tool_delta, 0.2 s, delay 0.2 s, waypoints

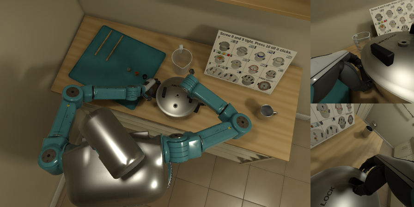R 155 1228 410, -26 96 13, 88 29 -38, 50, tips 12 13 124, 23 77 125, 5 79 125. L -51 1287 482, 41 90 -13, -32 0 -95, 54, tips 12 -14 124, 22 -82 126, 5 -84 126. Base. Camera 1395, -5 95 30, 100 5 0

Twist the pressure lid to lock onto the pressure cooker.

R499499503502499498485t506514499i498490499m499494499 L497500500501499497486t505485499i499511499m499507499 B500500500
